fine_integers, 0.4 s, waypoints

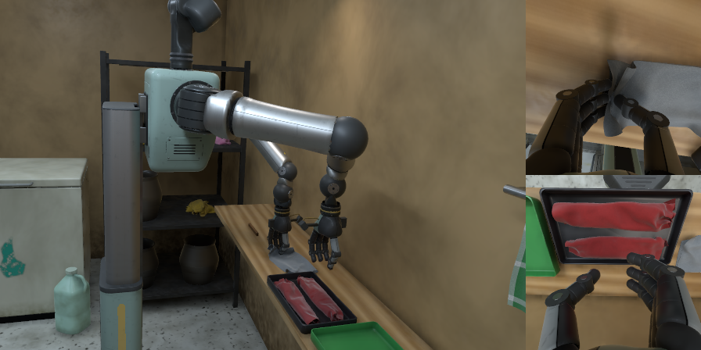R 471 -183 145, 0 0 -100, -9 100 0, 39, tips 0 -29 145, 23 28 147, 0 27 147, -23 27 147. L 470 196 17, 1 -1 -100, 16 -99 1, 5, tips 0 9 142, 23 -11 145, 0 -13 146, -23 -12 145. Base. Camera -122 -1311 691, 31 92 -23, 95 -30 6
47120,-18292,14466,-1457,31356,13,3864,0,-2902,14503,2303,2800,14670,0,2732,14692,-2303,2721,14697,47011,19641,1677,31249,2519,175,504,0,947,14209,2303,-1105,14527,0,-1327,14565,-2303,-1208,14531,0,0,0

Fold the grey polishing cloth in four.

47126,-18284,14460,-1457,31357,12,3895,0,-2926,14502,2303,2737,14665,0,2750,14689,-2303,2738,14694,47016,19555,1847,31229,2524,188,0,0,515,14129,2303,-749,14512,0,-821,14477,-2303,-936,14430,-3,20,-2
